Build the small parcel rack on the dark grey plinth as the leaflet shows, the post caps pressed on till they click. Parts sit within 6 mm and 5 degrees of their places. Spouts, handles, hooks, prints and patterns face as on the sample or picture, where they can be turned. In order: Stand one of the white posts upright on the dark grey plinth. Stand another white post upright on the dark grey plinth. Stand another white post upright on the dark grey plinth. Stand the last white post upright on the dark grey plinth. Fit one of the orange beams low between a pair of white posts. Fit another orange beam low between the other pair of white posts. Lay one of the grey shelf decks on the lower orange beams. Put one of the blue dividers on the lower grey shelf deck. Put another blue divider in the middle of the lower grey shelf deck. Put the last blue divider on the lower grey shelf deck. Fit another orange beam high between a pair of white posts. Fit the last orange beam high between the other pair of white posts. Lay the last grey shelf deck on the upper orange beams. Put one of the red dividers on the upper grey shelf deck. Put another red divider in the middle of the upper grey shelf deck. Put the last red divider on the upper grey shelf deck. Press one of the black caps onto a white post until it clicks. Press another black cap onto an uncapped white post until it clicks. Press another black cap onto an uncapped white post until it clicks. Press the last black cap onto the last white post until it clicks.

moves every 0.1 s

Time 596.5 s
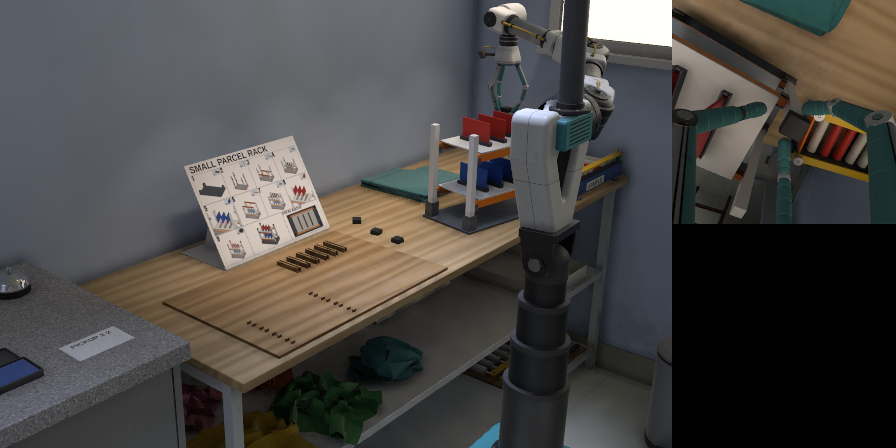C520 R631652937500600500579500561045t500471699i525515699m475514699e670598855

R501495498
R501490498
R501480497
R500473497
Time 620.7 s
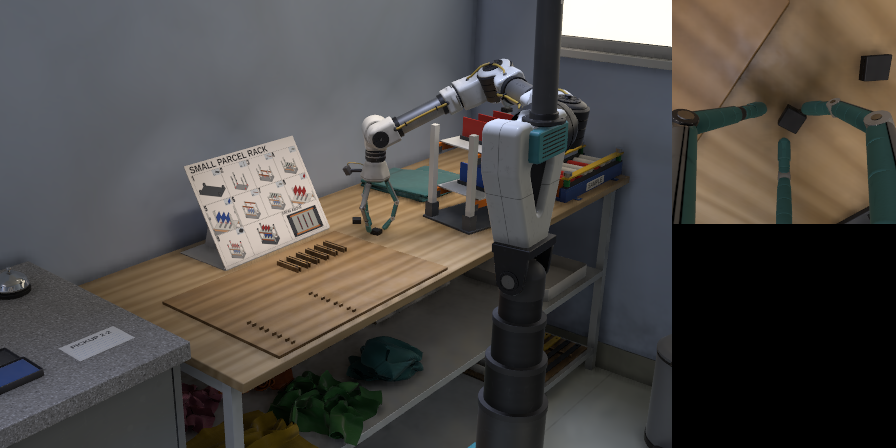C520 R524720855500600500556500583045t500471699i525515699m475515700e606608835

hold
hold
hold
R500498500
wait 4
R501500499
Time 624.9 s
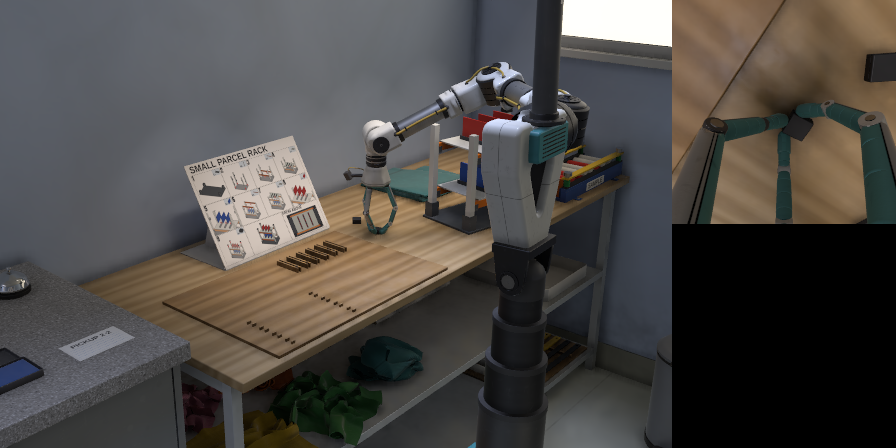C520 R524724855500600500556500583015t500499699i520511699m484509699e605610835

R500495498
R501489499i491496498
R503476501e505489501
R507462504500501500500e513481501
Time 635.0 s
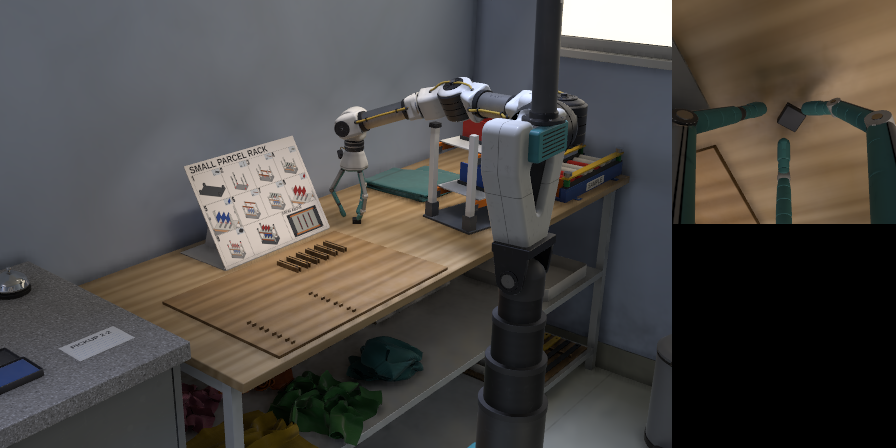C520 R509720881500600500600500500045t500471699i525515699m475514699e579618825

R501504499
R501504498
R501505497
R501504497
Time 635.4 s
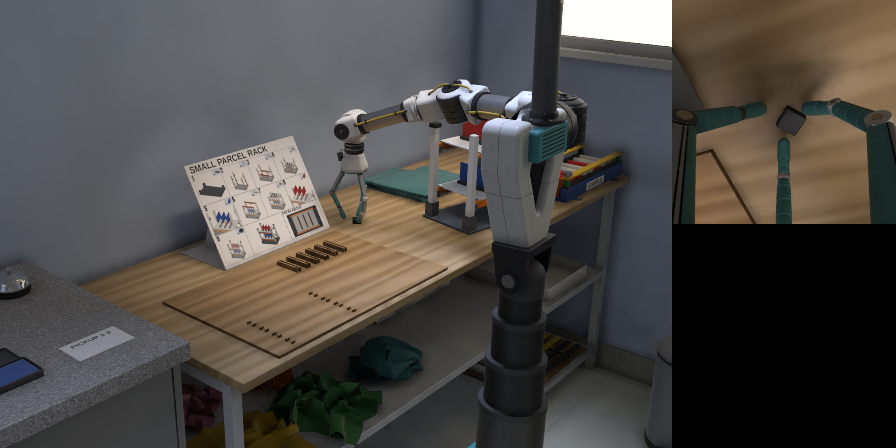C520 R509722881500600500600500500045t500471699i525515699m475514699e578620824

R501504498
R501503498
R501502498
hold
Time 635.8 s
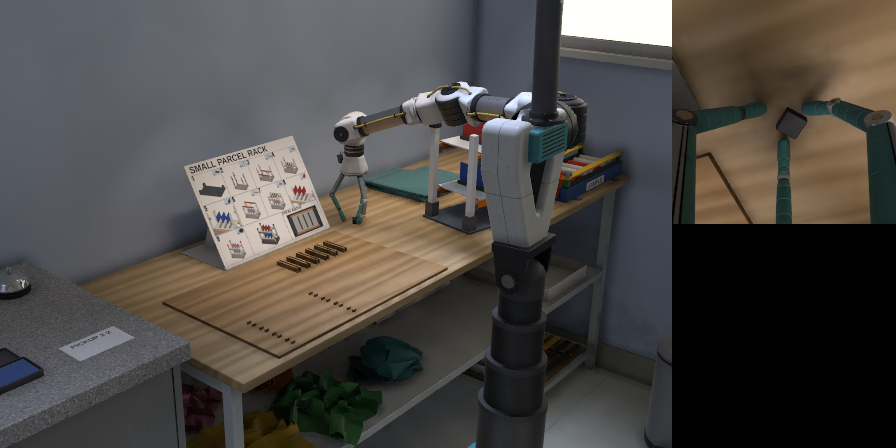C520 R509724881500600500600500500045t500471699i525515699m475514699e577621824

hold
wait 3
R502499497
hold
R502498497
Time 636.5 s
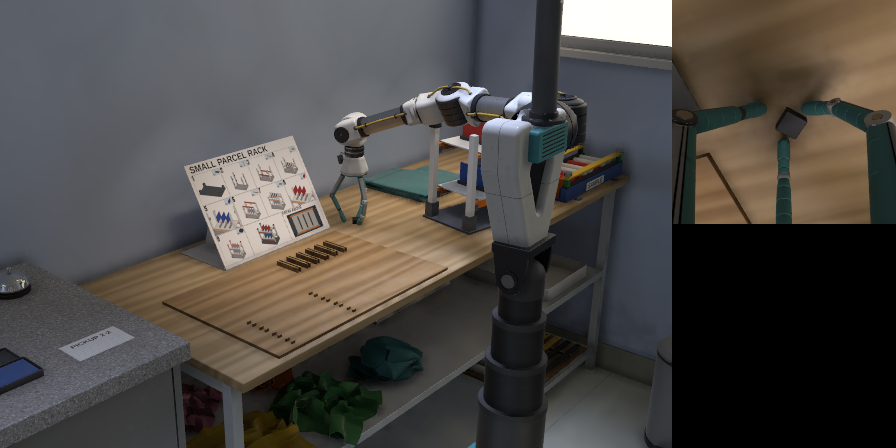C520 R509724881500600500600500500045t500471699i525515699m475514699e577622824

hold
hold
hold
Rt500504500i497498500m504498500
hold
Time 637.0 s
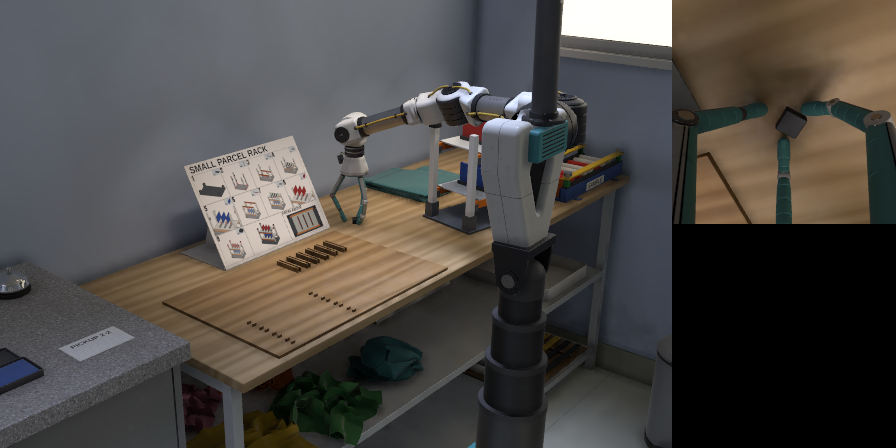C520 R509724881500600500600500500040t500474699i523514699m477513699e578621824

Rt500504500i497498500m504498500
Rt500504500i497498500m504498500
Ri497498500m504498500
Rt500504500i497498500m504498500
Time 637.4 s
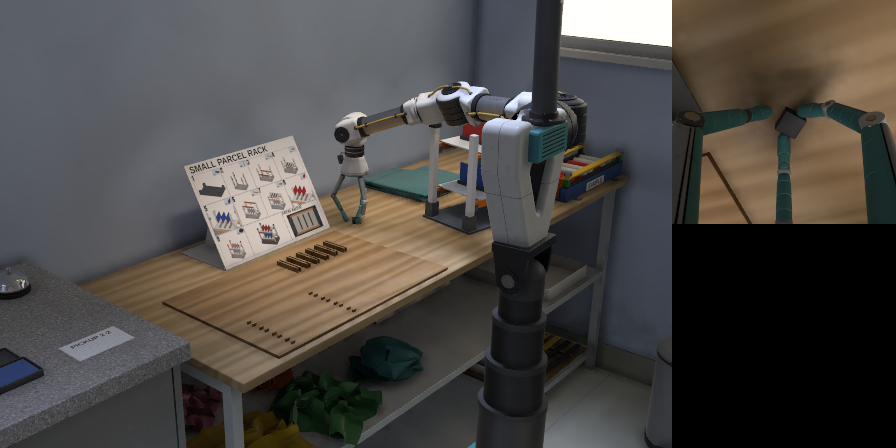C520 R509724881500600500600500500031t500478699i520511699m481511699e578621824

Rt500504500i497498500m504498500
Ri500501500m500501500
Rt500504501m499501500
hold
Rt500504500
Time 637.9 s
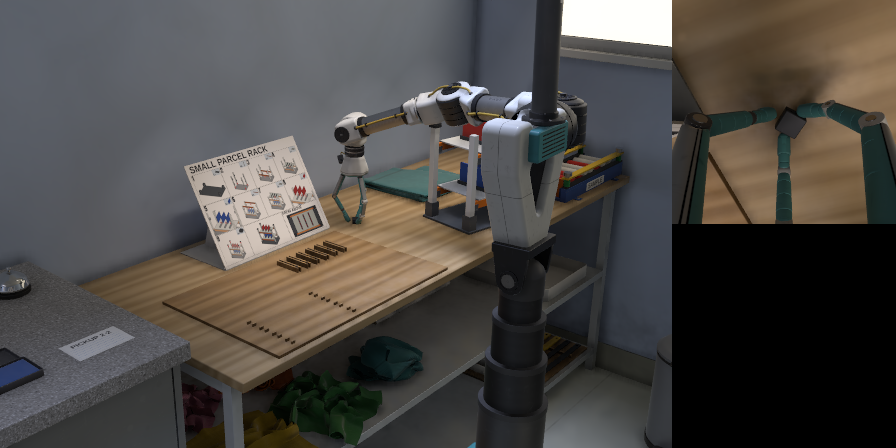C520 R509724881500600500600500500028t500484700i520512699m481511700e578621824

Rt500506500
Rt500506500
Rt500505500
Rt500506500
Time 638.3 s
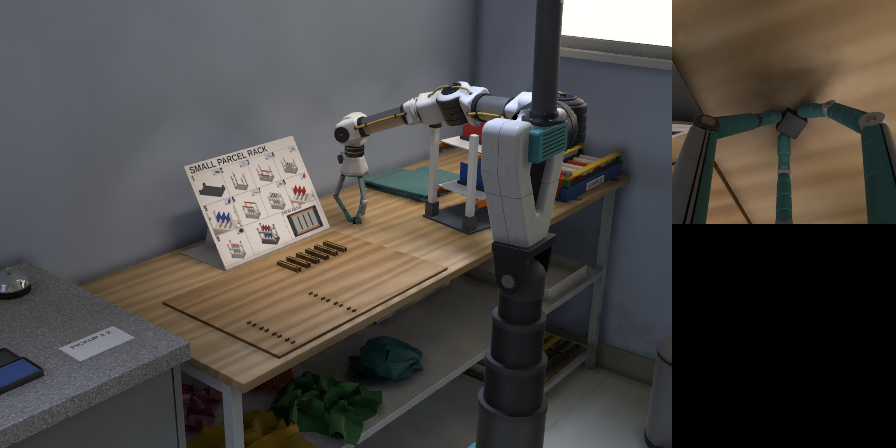C520 R509724881500600500600500500024t500491700i520512699m481511700e578621824

Rt500506500
Rt500501500i499499500m502499500
Rt500504498i493495499m508495498
Rt500507497i490494498m511494497
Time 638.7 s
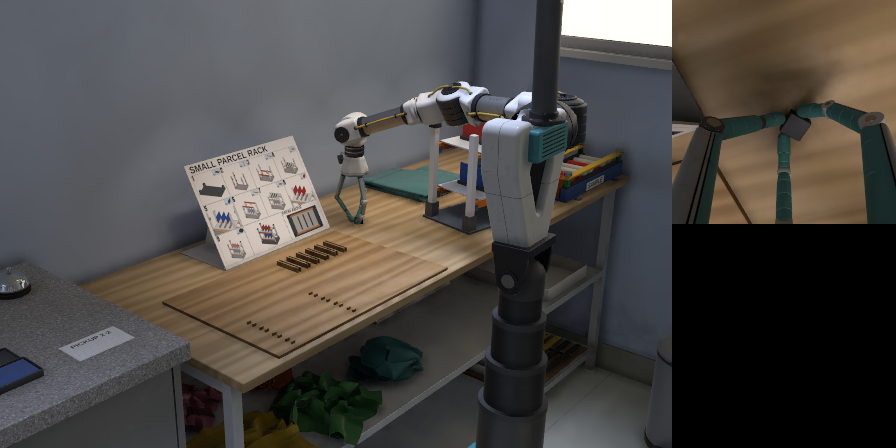C520 R509724881500600500600500500019t500495699i520511699m482510700e578621824

Ri490495497
hold
Rt500505498m510495497
hold
hold
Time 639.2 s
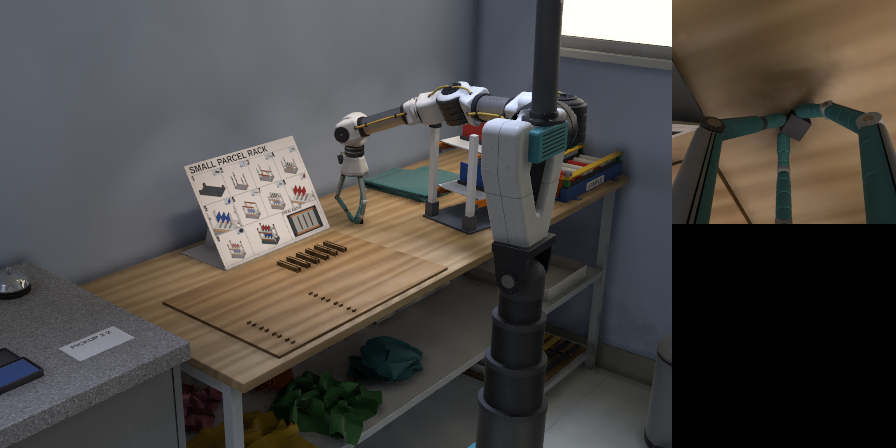C520 R509724881500600500600500500016t500497699i519510699m483509699e578621824

R502491497
R504482497
R513467495501498500500
R523455491500495500500e539461519
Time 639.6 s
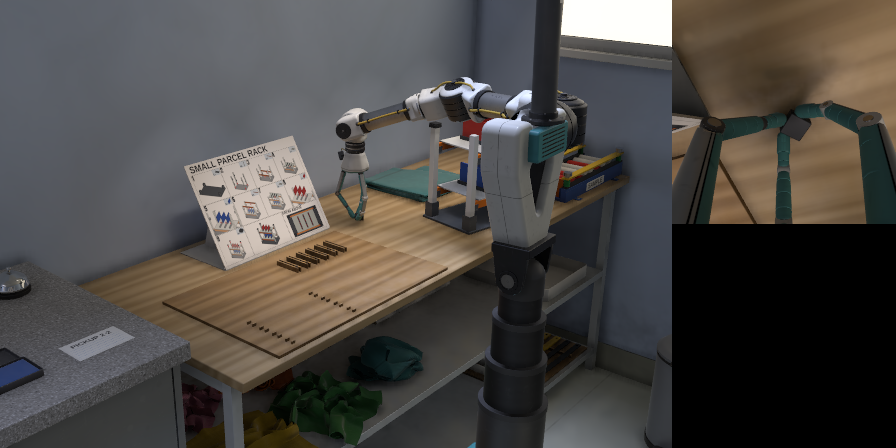C520 R510721880500600500600500500016t500497699i519510699m483509700e581617826

R534447488500493500500
R540443486500491500500
R544443485500490500500
R545444484499490499500
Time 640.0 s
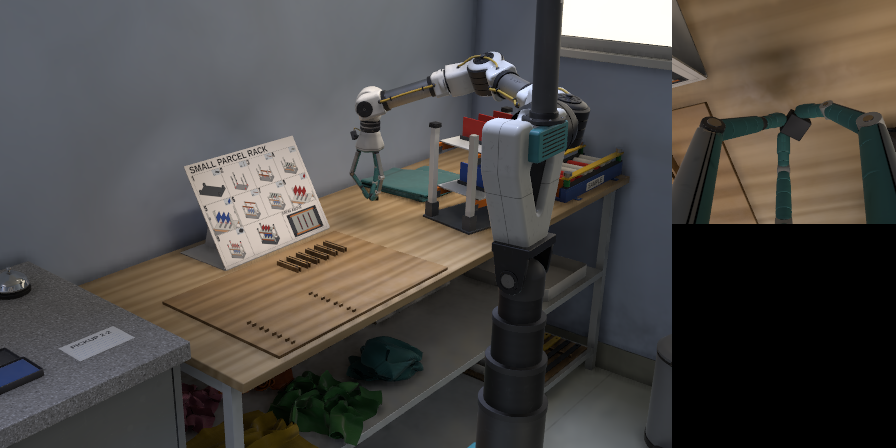C520 R522702877499600501599500510016t500497699i519510699m483509699e601601834

R546445484499490499500e555471506
R546445484499490499500e555474502
R547445484499489499500e554479500
R547446484499489500500t500504498i490497497e555484498
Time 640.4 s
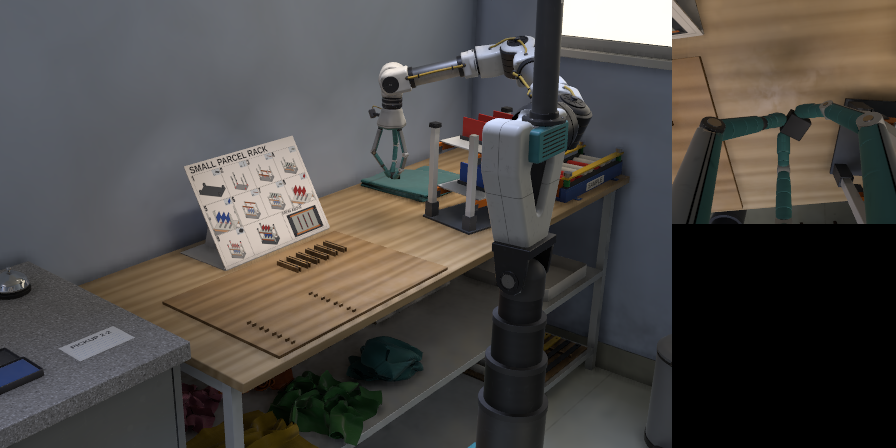C520 R538683872500600501598500522016t500497699i519510699m483509700e622592835

R548446484499489499500e553489496
R548447484500489499500e552492494
R548447484500489499500t500504499m511497497e550494492
R549448484500489499500e550497490
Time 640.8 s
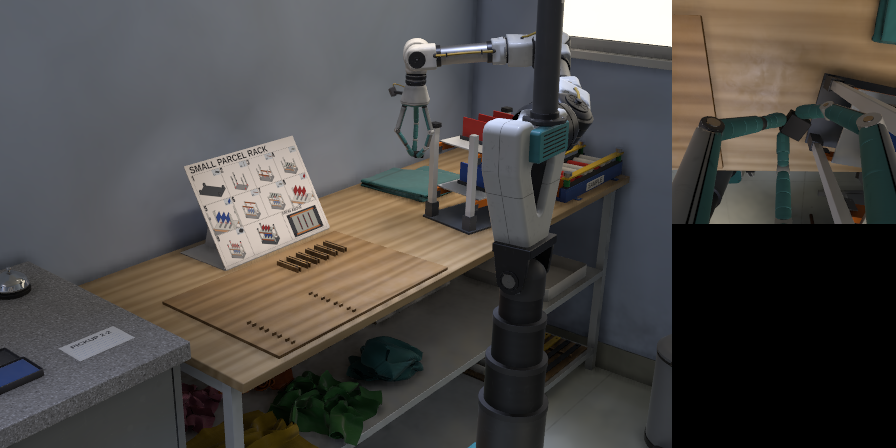C520 R552668868500600501594500533016t500497698i518511699m483509699e641588833

R549448484499489499500
R550449483499489499500
R550450483499489499500
R551451483500489499500
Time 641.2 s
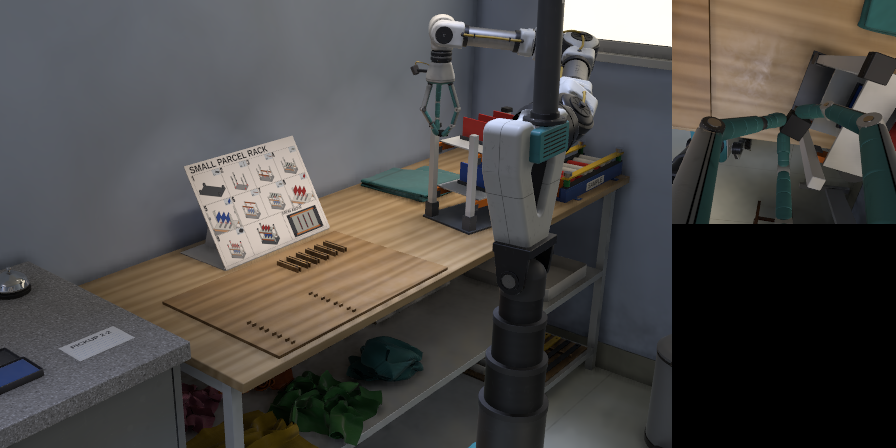C520 R571649862499600501589500546016t500497699i518511699m483509700e657589829

R551455483500489499500
R548460484500489499500
R540472487499491499500
R530486490499493499500
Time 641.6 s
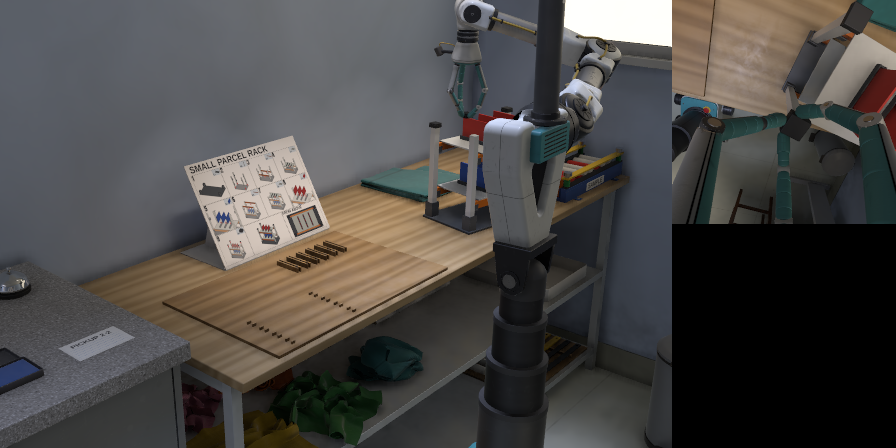C520 R588635857499600501582500557016t500497699i518511699m483509700e668594826

R517501493
R508510496
R502510497500499499500i491495497m511497497
R500506498
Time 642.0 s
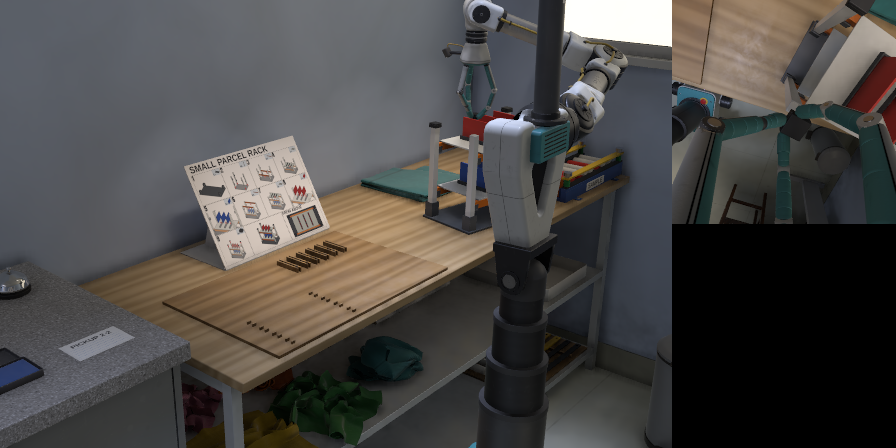C520 R592637856500600500580500560016t500497699i519511699m483509700e672597825

hold
hold
hold
hold
Rt500503499i489497497
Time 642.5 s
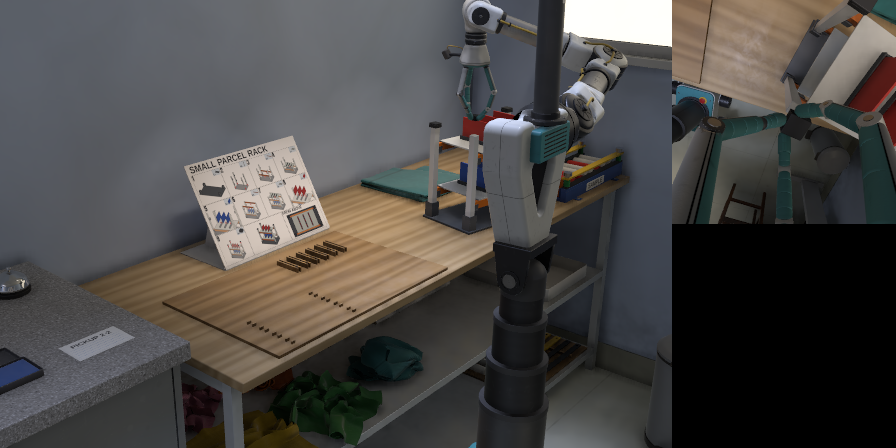C520 R592638856500600500580500560016t500497699i519510699m483510700e672597825

R499499499
hold
hold
hold
hold
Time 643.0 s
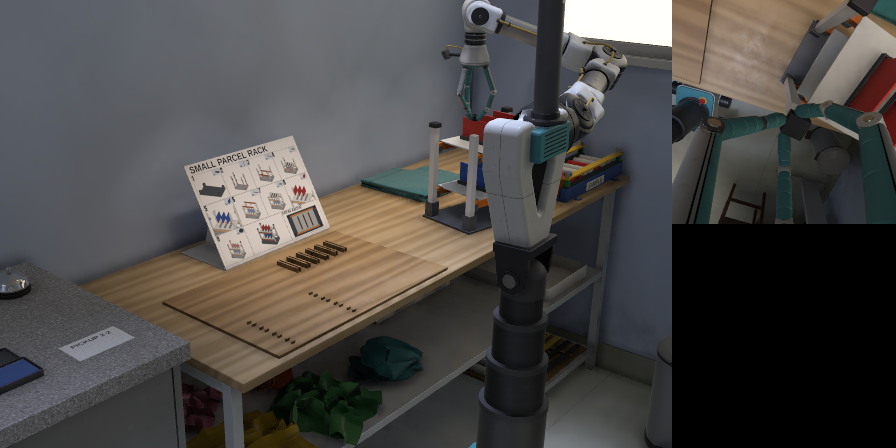C520 R592638856500600500580500560016t500497699i519510699m483510700e671597825

R500504498
R500510499500501500500
R501518499i489497497m510495497
R502523500500502501500
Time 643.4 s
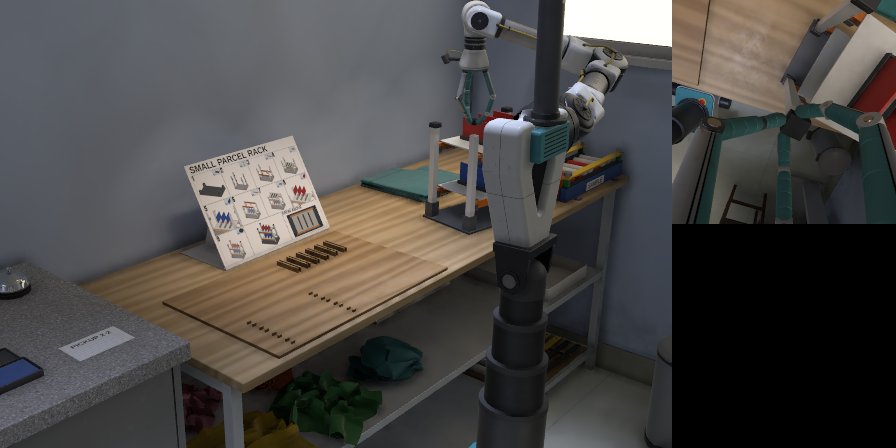C520 R592642856500600500580500560016t500497699i518511699m483509700e672599825

R502523499
R501521498
R500515498
R500510498
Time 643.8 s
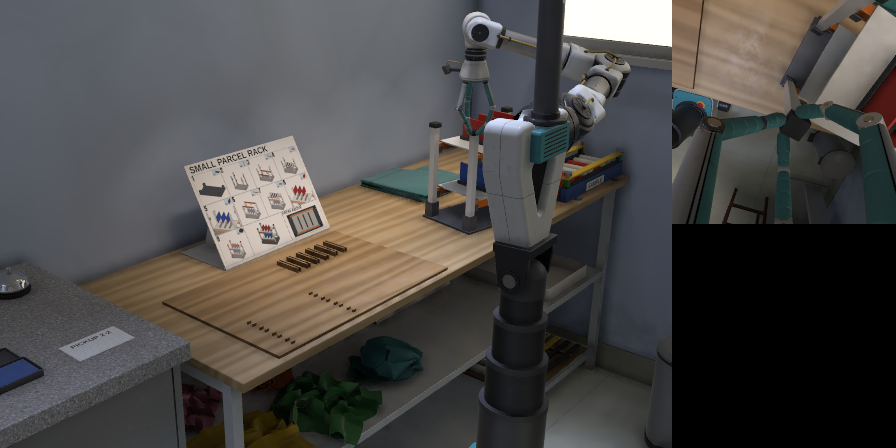C520 R592649857500600500581500559016t500497699i518511699m483509700e674602824

R500507498
R500507498m511497497
R500506499
R500504499
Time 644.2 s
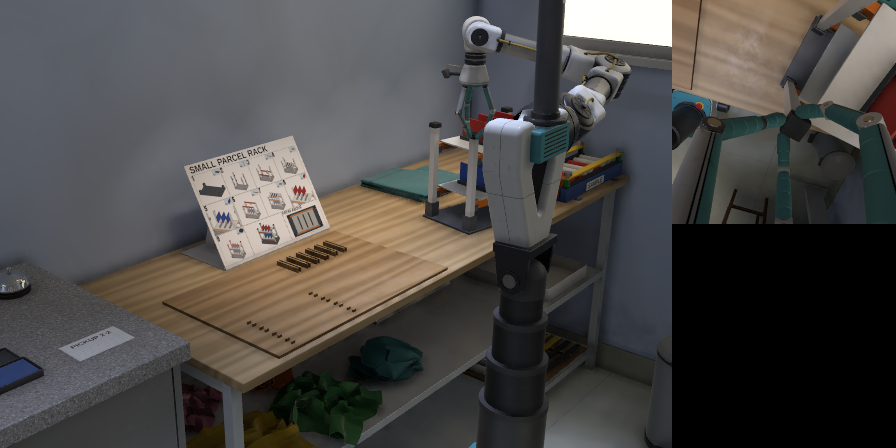C520 R592651857500600500581500559016t500496699i518511699m483509699e675603824

R500502498
hold
hold
R500499499
hold
hold
hold
R500499498
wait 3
Ri490496497m511497497
Rt500501500i495498499m505499499
Rt500499500i500501500m499500500
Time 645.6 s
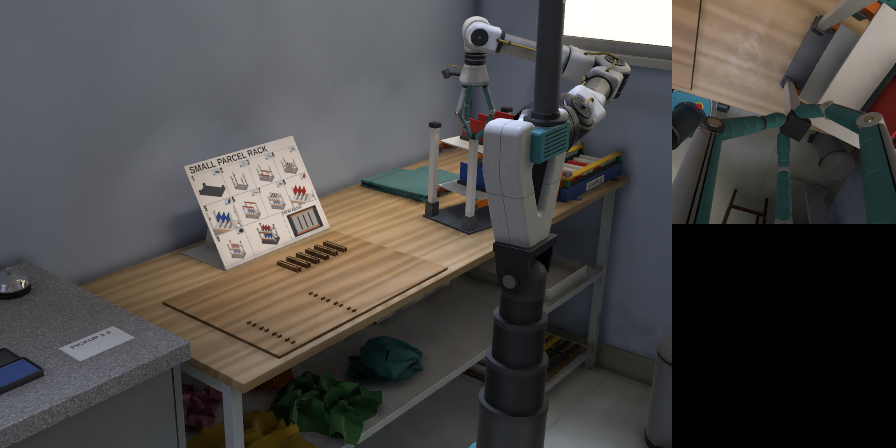C520 R592652857500600500581500559018t500496699i519511699m482510700e675603824

Ri501501500
Rt500498500i501501500m499501500
Rt500498500i502501500m499501500
Rt500496500i503502500m497502500
Rt500486500i507504500m493505500
Rt500479500i511506500m489507500
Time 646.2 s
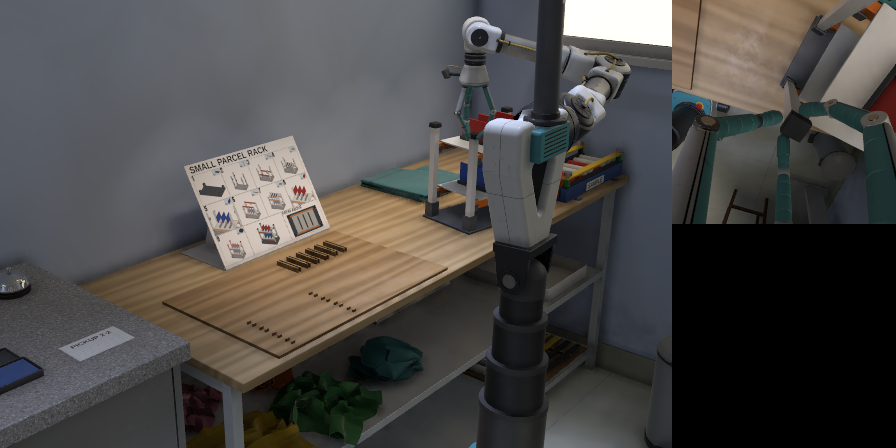C520 R592652857500600500581500559030t500488699i524514699m478512700e675603824

Rt500483500i508504500m493505500
Ri503502500m498501500
Ri498499500m502499500
Ri497498500m503498500
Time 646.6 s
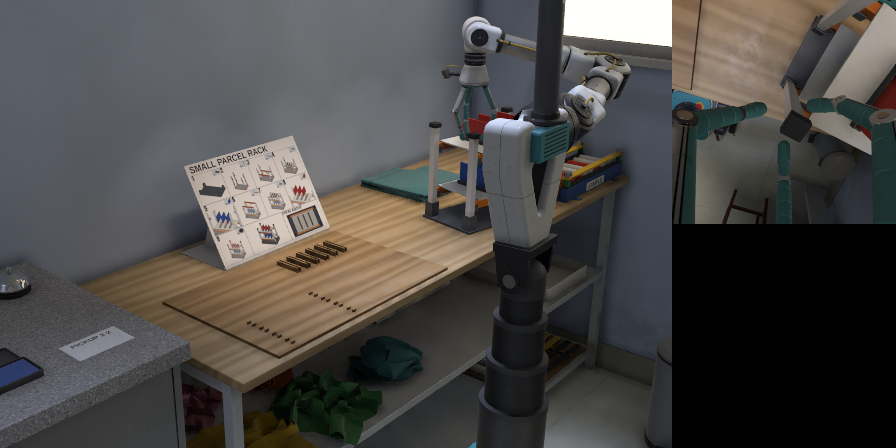C520 R592652857500600500581500559051t500471699i530517699m472516700e675603824

Ri496498500m503498500
Ri496498500
hold
Ri498499500
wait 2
